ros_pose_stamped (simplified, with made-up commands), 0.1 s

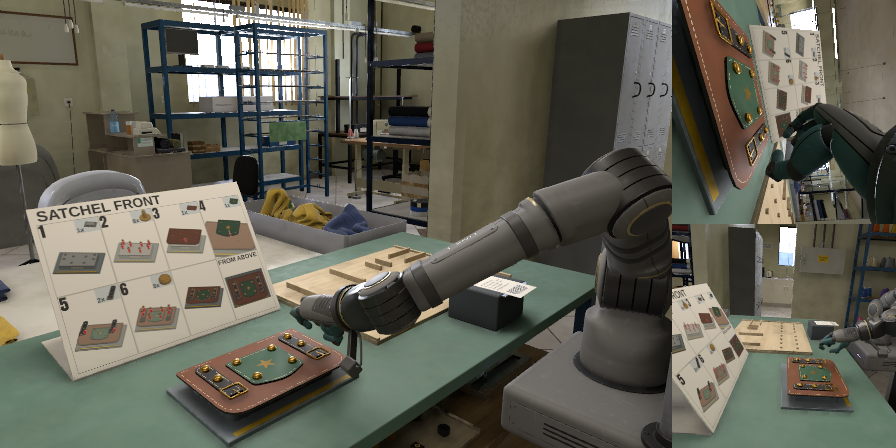R 397 374 85, 46 -44 -77, 88 32 35, 12, tips 14 22 91, 14 56 92, 5 37 62. Base. Camera -171 876 450, 70 -67 -24, -69 -72 -1
pose: {position: {x: 0.3966, y: 0.3740, z: 0.0845}, orientation: {x: 0.582, y: 0.739, z: -0.031, w: 0.338}}
gripper: {position: 0.0122}
thumb: {thumb_x: 0.0138, thumb_y: 0.0217, thumb_z: 0.0908}
index: {index_x: 0.0143, index_y: 0.0563, index_z: 0.0919}
middle: {middle_x: 0.0055, middle_y: 0.0367, middle_z: 0.0624}
base: {forward: 0.0000, left: 0.0000, turn_left: 0.000}

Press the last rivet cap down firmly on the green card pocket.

pose: {position: {x: 0.3938, y: 0.3745, z: 0.0950}, orientation: {x: 0.582, y: 0.739, z: -0.031, w: 0.338}}
gripper: {position: 0.0184}
thumb: {thumb_x: 0.0138, thumb_y: 0.0157, thumb_z: 0.0909}
index: {index_x: 0.0143, index_y: 0.0623, index_z: 0.0919}
